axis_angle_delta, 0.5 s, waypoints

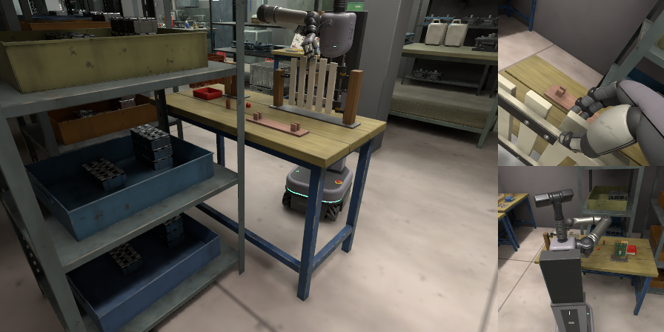R 459 28 1076, 8 40 -91, 99 -17 1, 20, tips 12 23 105, 20 55 105, 5 55 105, -8 33 55. Base. Camera 1881 516 1273, -77 -45 -46, -51 86 1

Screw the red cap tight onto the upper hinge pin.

position: -0.1 0.0 4.2; gripper: 2.0; thumb: 0.0 0.0 0.0; index: 0.0 0.0 0.0; middle: 0.0 0.0 0.0; ring: 0.0 0.0 0.0
base: 0.0 0.0 0.0
